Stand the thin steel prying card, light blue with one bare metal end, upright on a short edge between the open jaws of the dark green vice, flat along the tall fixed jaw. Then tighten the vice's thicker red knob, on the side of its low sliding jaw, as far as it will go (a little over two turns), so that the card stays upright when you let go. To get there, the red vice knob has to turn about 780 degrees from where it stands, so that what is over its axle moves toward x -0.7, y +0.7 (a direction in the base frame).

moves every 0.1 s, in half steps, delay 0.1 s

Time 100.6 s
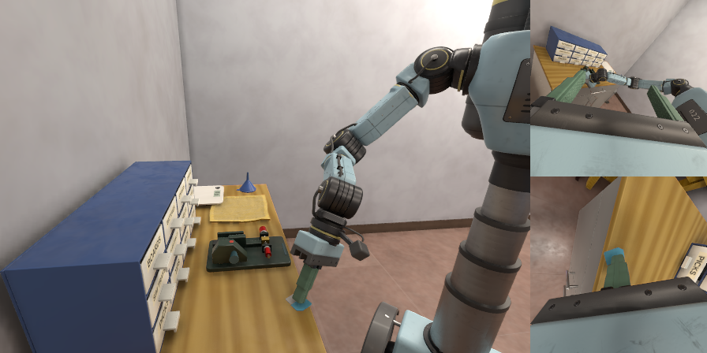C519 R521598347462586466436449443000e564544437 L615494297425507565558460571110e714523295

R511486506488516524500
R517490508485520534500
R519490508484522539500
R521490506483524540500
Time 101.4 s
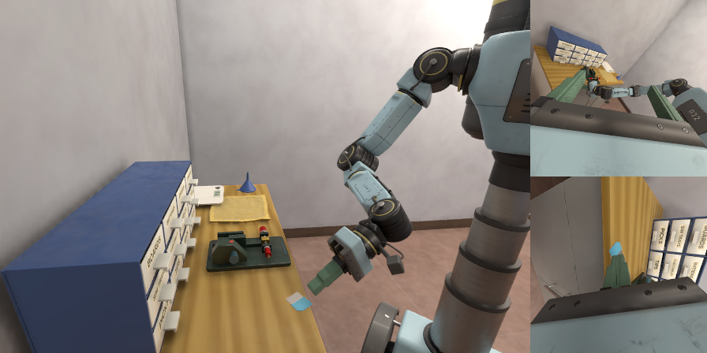C519 R529595350418547469459412475013e581557439 L615494297425507566558460571110e714523295

R524510509483524540500
R518512507483522540500
R512512504483520540500
R506510502484520536500
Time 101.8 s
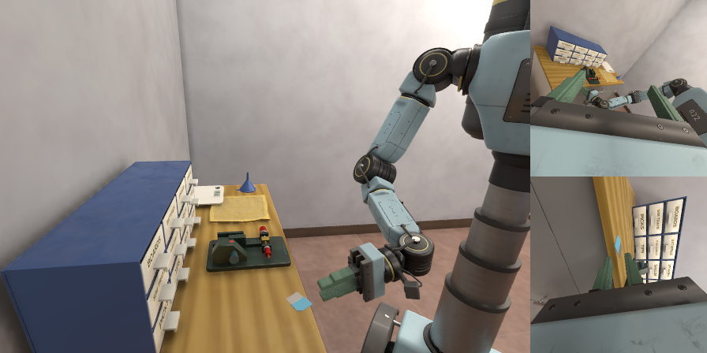C519 R533597351404518480484402493022e591562430 L615494297425507565558460571110e714523295

R503508500488514524500
R501504498494508513500
hold
hold
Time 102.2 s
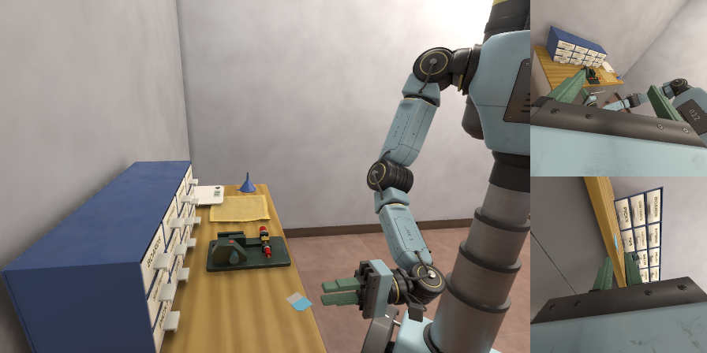C519 R534599351401500488500400501022e595561422 L615494297425507565558460571110e714523295

R499502502500500500500
hold
R500500500
R501498498500500500478
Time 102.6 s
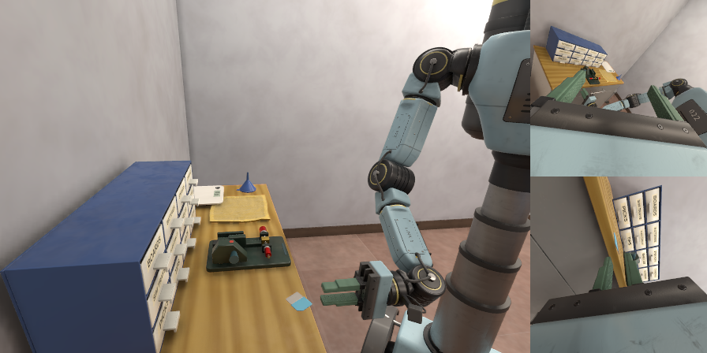C519 R534599352401500488500400501022e595561422 L615494297425507565558460571110e714523295

R500498500501498496500
R498496499503496490500
R497490500507494475500
R493484499512490463500e469498555
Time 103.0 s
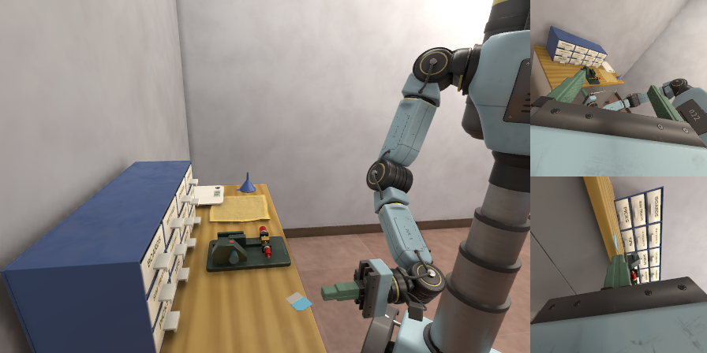C519 R534598351401506487494400499000e593562427 L615494297425507566558460571110e714523295

R483482496512486456500
R473484492512484453500
R469486488512484453500
R466488488513484454500
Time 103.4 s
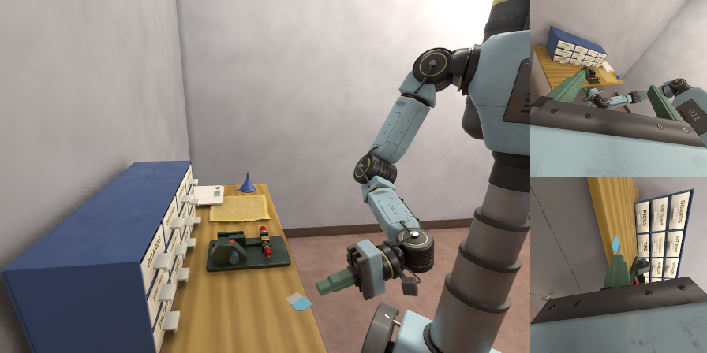C519 R530595350410539479463408488000e585559435 L615494297425507566558460571110e714523295

R468496489515484453500
R470504489513484452500
R473510489513484452500
R473512492513486454500
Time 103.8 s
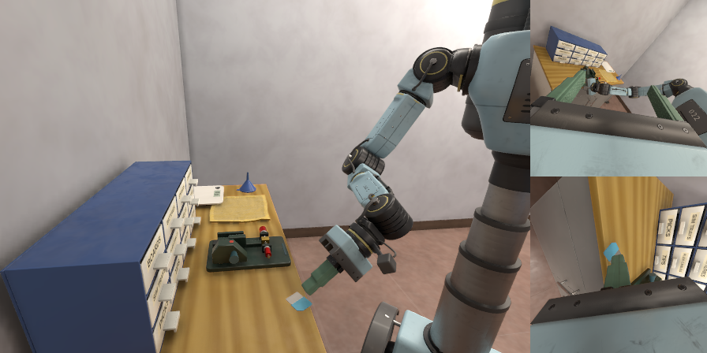C519 R522594348432569475436428473000e575553433 L615494297425507565558460571110e714523295

R479514494511488460500
R485516493508490468500
R493516497504494483500
R498516499
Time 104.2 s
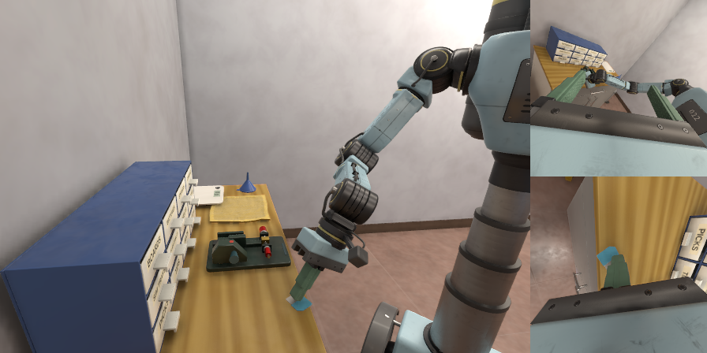C519 R518597346454586477423449462000e570548428 L615494297425507565558460571110e714523295

R502514501501500498500
R502510501
hold
hold
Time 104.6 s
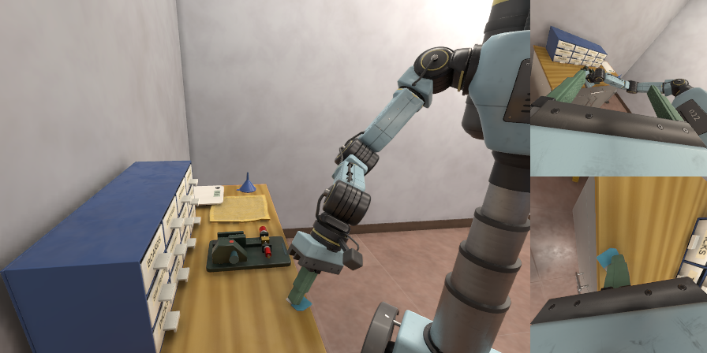C519 R518598346455586477423450462000e570548428 L615494297425507565558460571110e714523295

R503508500500498500500
R503508500500494500500
R508506499501486498500
R513506500501476498500
R516506500500472500500
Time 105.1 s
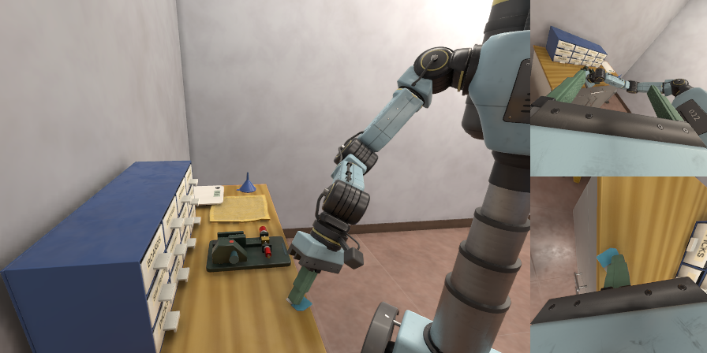C519 R519598346457586474426450456000e569548431 L615494297425507565558460571110e714523295

R516506500500474500500
R511506499501482498500
R508506499501488498500
hold
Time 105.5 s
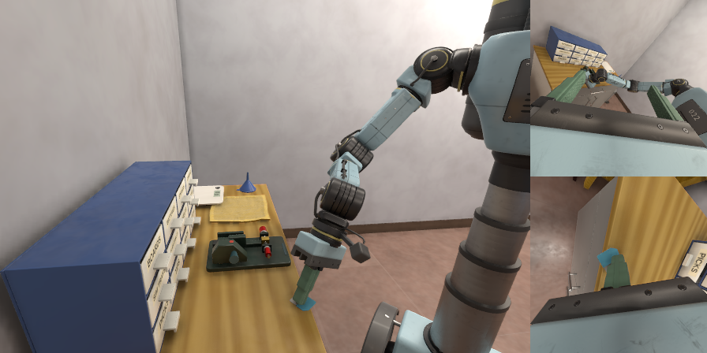C519 R521598346462586467433449445000e568547434 L615494297425507565558460571110e714523295

hold
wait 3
R504504501
R504502501
R506498502500502500500
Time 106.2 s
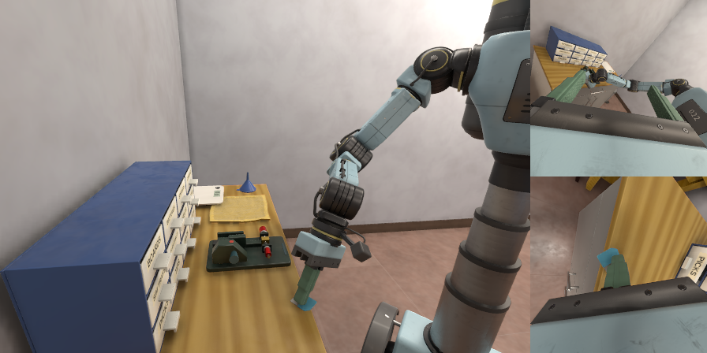C519 R521598346462586466434449444000e568548434 L615494297425507565558460571110e714523295

R507490503497506507500
R509484502493510515500
R513486503490516525500
R517492504488522534500
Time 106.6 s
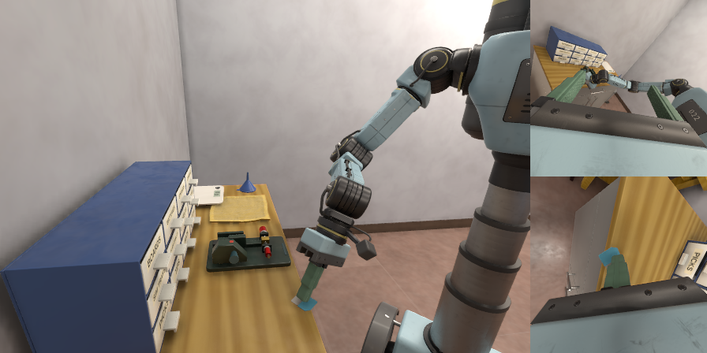C519 R523596346454582466436443449000e571550437 L615494297425507566558460571110e714523295

R519492505486526540500
R519492505485526542500
R521496506485526542500
R521500506485526542522
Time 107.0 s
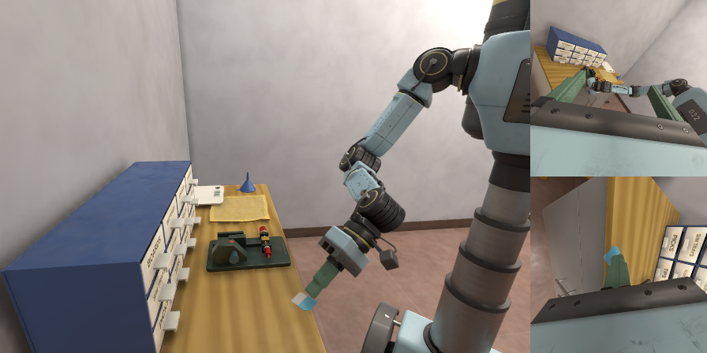C519 R526594347430564468445424465000e579556438 L615494297425507566558460571110e714523295

R522504507486526543500
R522508507486526543500
R522512507485526542500
R519512505485526542500
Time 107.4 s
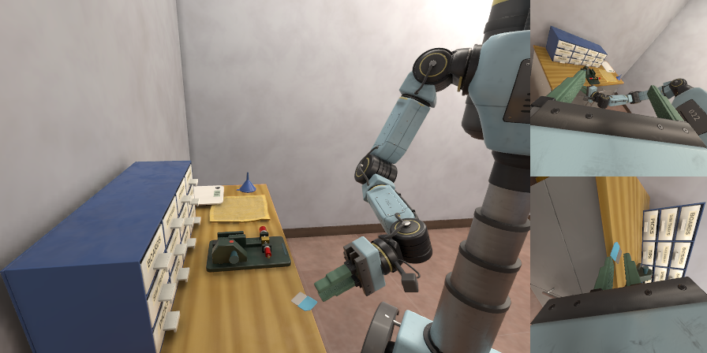C519 R532596349408533480470406486022e593562431 L615494297425507565558460571110e714523295

R512512502486526540500
R506512499487522536500
R503508500490516525500
R500504503494508513500
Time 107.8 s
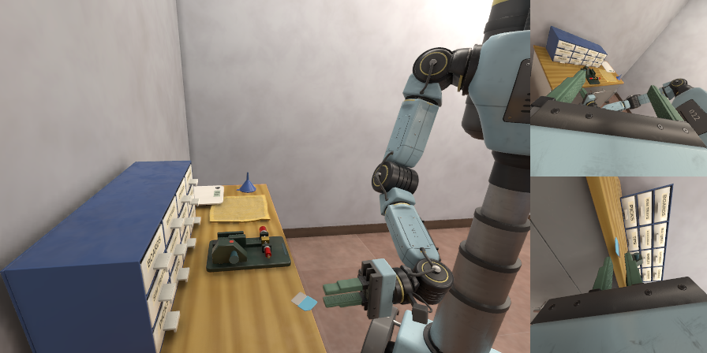C519 R534598349401507493493400498022e598562419 L615494297425507565558460571110e714523295

R499502502498504506500
hold
hold
hold
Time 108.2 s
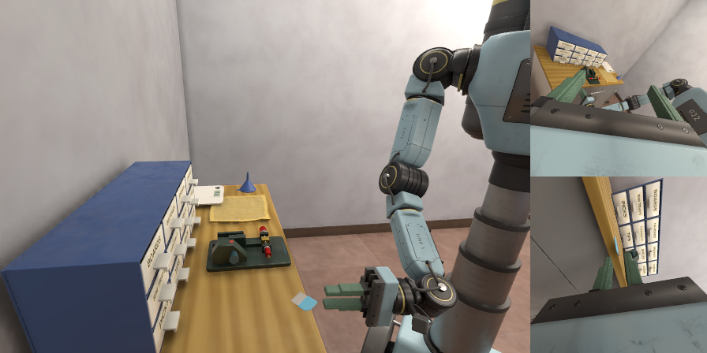C519 R534599349400500497500400501022e600560414 L615494297425507565558460571110e714523295

R497500500500500500496
R492500501
R483500499
R477502500
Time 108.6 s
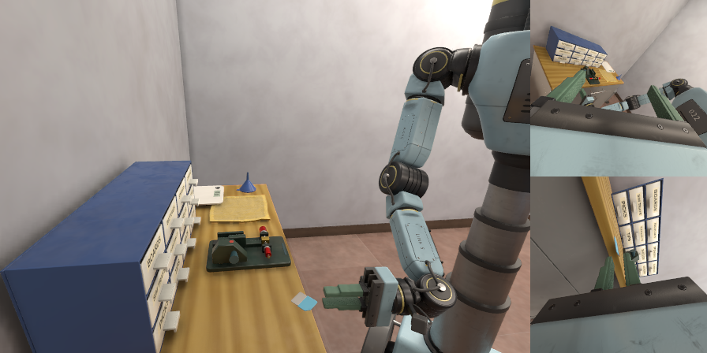C519 R533599349400500497500400501018e599560413 L615494297425507565558460571110e714523295

R473502499500498500500
R473502499
R480500499
R490500500
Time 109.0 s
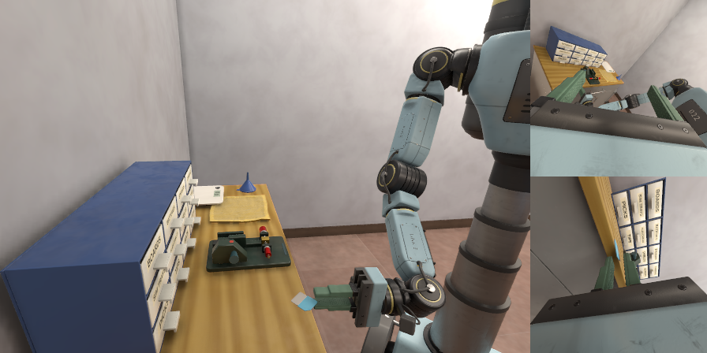C519 R527599349400500496500400501018e596558412 L615494297425507565558460571110e714523295

hold
hold
R500500500500500500482
hold
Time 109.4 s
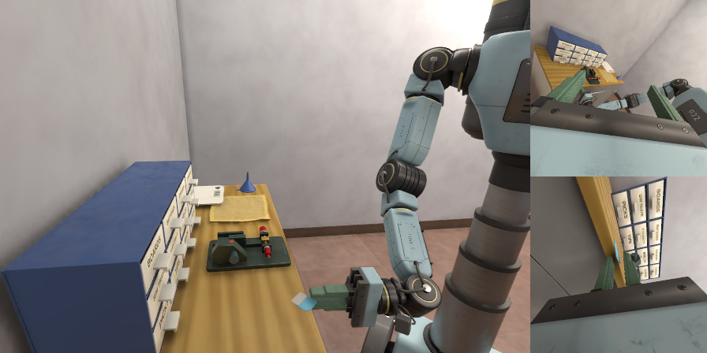C519 R527599349400500496500400501018e596558412 L615494297425507565558460571110e714523295

hold
hold
hold
hold
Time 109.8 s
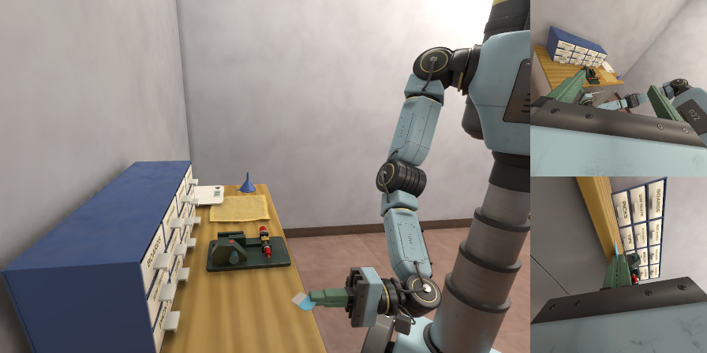C519 R527599349400500496500400501000e596558412 L615494297425507565558460571110e714523295

R500498500
R502492501498500499500
R499482504494504495500
R494468511486506492500
R481452523470512486500
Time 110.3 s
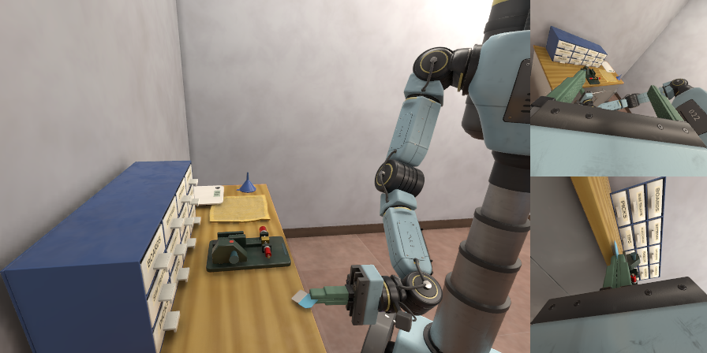C519 R527596350400503498497400504000e595560416 L615494297425507566558460571110e714523295

R467444538458518479500
R454436548447522473500e476504550
R449434554441524471500e475500547
R447440557437526470500
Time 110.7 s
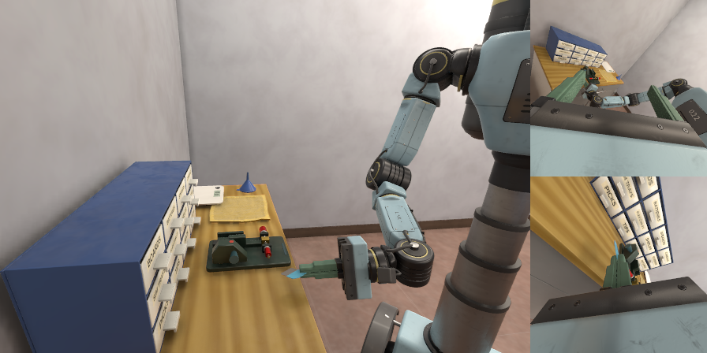C519 R519584358402521508483409538000e591561426 L615494297425507566558460571110e714523295

R444452558437526470500
R441474561440526470500
R440492562440526470500
R440506562441524471500
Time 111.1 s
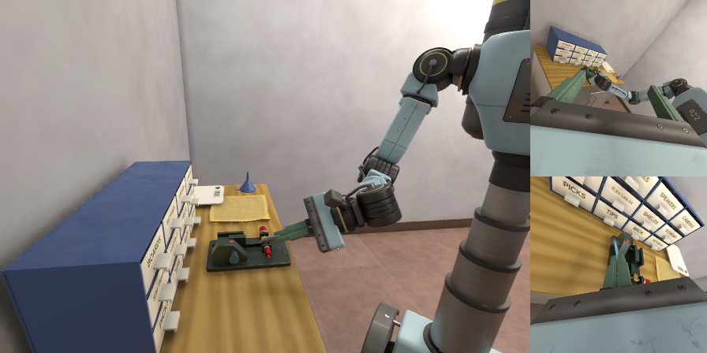C519 R508576369411544510477436574000e589561431 L615494297425507566558460571110e714523295

R445514556446522472500
R455524541453520475500
R464534523462516480500
R475538508473512486500
